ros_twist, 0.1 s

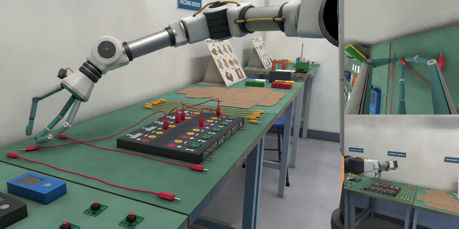R 768 41 837, 40 56 -72, -43 -58 -69, 23, tips 0 -18 199, 15 9 200, -16 9 199. Base. Camera 96 605 1102, 43 -87 -25, -90 -44 1

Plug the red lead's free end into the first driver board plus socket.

twist: {linear: {x: 0.004, y: 0.029, z: -0.057}, angular: {x: 0.01, y: -0.01, z: -0.12}}
gripper: {position: 0.023}
thumb: {thumb_x: 0.000, thumb_y: 0.000, thumb_z: 0.000}
index: {index_x: 0.000, index_y: 0.000, index_z: 0.000}
middle: {middle_x: 0.000, middle_y: 0.000, middle_z: 0.000}
cmd_vel: {linear: {x: 0.000, y: 0.000}, angular: {z: 0.00}}
